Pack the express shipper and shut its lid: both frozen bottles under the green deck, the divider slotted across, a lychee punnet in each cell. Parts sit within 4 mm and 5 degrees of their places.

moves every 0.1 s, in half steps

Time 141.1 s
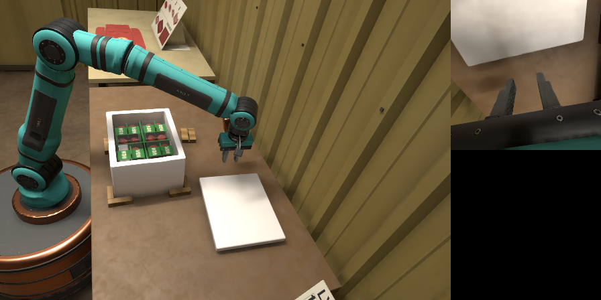C541 R532680449497599513403500476035

hold
R499524502500500500540
R499552502500500500540
R499576502500500500540
R500580500500500500540
R500570494500500500528
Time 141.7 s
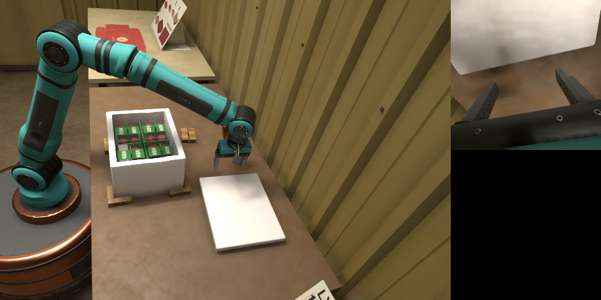C541 R532690449497599513403500476103

R500554484
R505534468
R509518453
R515506436
R519500422
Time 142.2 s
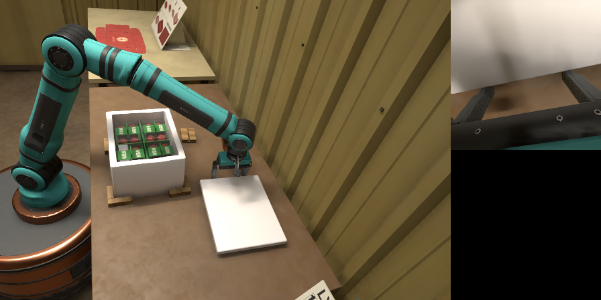C541 R534697442497599514403500476110

R520498418
R518494426
R511478453
R502458484
R496436507
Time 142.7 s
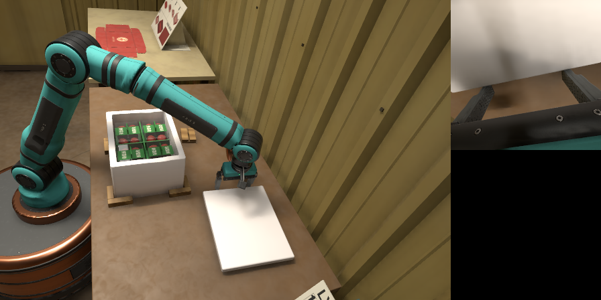C541 R537695430497599514403500476110

R490426520
R492430521
R493440519
R496460514
hold
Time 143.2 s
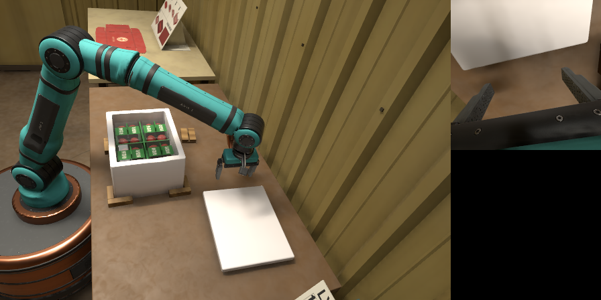C541 R536684433497599513403500476110

hold
R497494503
hold
hold
R518492486501510498500
R538488473502522499500
